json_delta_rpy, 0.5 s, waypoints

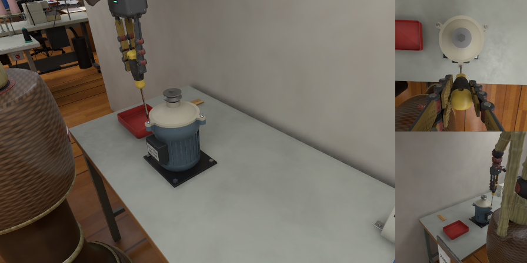R 422 -106 382, 0 0 -100, 30 -95 0, 31. Base. Camera 278 -806 623, 33 76 -55, 90 -43 -5

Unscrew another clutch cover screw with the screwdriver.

{"arm": {"position": {"x": 1.0, "y": 6.8, "z": 0.3}, "rotation": {"roll": -0.2, "pitch": 0.0, "yaw": -67.5}, "grip": 0.00}, "base": {"forward": 0.1, "left": 0.0, "turn_left": 0.0}}
